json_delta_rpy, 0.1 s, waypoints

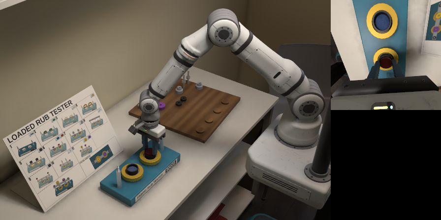R 509 301 94, 0 0 -100, 100 0 0, 35. Base. Camera -286 1307 1203, 47 -66 -58, -81 -59 1

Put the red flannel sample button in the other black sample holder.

{"arm": {"position": {"x": -0.3, "y": -0.1, "z": -2.7}, "rotation": {"roll": -0.1, "pitch": -0.1, "yaw": -0.4}, "grip": 0.23}, "base": {"forward": 0.7, "left": 0.0, "turn_left": 0.0}}
